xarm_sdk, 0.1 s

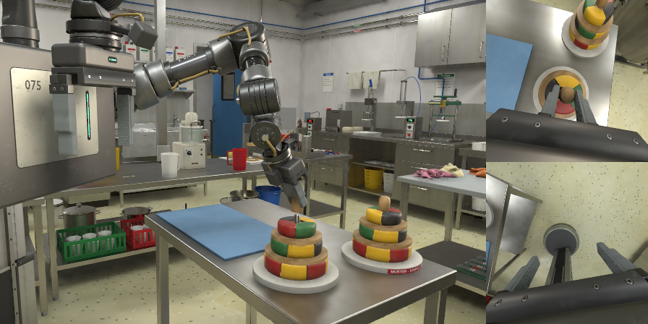R 346 -171 382, 0 0 -100, 0 -100 0, 110. L 544 334 197, 32 38 -87, 77 -64 0, 29. Base. Camera 680 -618 439, -28 95 -15, 96 29 2
right.set_servo_cartesian([346.4, -171.3, 382.5, -179.9, -0.1, 0.0])
right.set_gripper_position(850)
left.set_servo_cartesian([543.5, 334.3, 196.5, 180.0, -29.9, 50.3])
left.set_gripper_position(223)
base.move(0.0, 0.0, 0.0)

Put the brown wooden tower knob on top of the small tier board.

right.set_servo_cartesian([346.7, -171.4, 382.3, -179.9, -0.1, 0.0])
left.set_servo_cartesian([544.0, 333.7, 195.0, 180.0, -29.9, 50.3])
left.set_gripper_position(177)
